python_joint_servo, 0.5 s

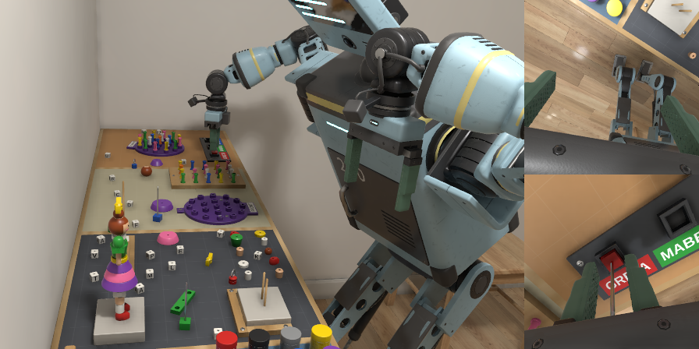R joints 88 127 -90 102 105 -62 10, 148 -691 43, -1 0 -100, -62 -78 0, 28. L joints 156 61 -88 132 126 -102 76, 321 244 280, 0 0 -100, 0 -100 0, 110. Torso joints 366. Base. Camera 876 809 576, -49 -80 -35, -86 50 8
right.servo_j([1.540, 2.217, -1.564, 1.787, 1.825, -1.085, 0.176])
right.gripper.move(0.028)
left.servo_j([2.719, 1.056, -1.538, 2.309, 2.197, -1.774, 1.325])
left.gripper.move(0.110)
torso.move(0.366)
base.move(0.000, 0.000, 0.000)

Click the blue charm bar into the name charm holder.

right.servo_j([1.505, 2.292, -1.298, 1.892, 1.879, -1.285, 0.178])
left.servo_j([2.719, 1.056, -1.538, 2.308, 2.197, -1.774, 1.325])
